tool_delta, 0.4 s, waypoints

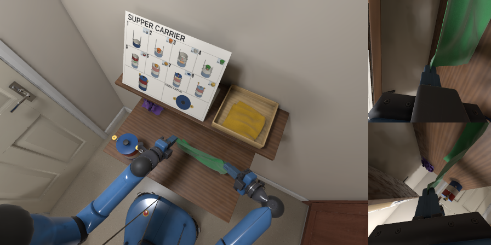R 206 804 137, -58 40 71, -24 75 -61, 2. L -36 805 264, 50 55 67, -25 83 -49, 2. Base. Camera 1037, 2 92 40, 100 -2 0

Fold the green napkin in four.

R495551501490494502501 L501551489493498499501 B500500500
